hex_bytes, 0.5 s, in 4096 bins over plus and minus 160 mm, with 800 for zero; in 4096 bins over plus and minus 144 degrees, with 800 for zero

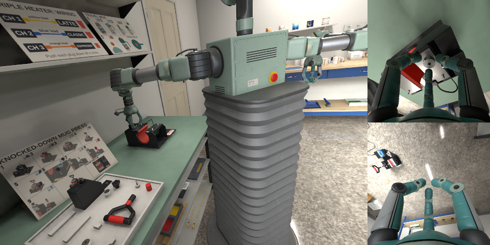R 755 279 1083, 0 100 0, -34 0 94, 14, tips 0 -15 147, 13 8 146, -13 7 146. L -394 406 1061, -1 100 0, -89 -1 45, 34, tips 0 25 146, 22 -12 146, -21 -12 146. Base. Camera 1372, -6 38 92, 99 15 0

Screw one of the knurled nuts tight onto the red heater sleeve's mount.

8178017F48017FF800E6280080080080080080080080080080581980D8007FD49AC2D800800800800800800800800800803809800
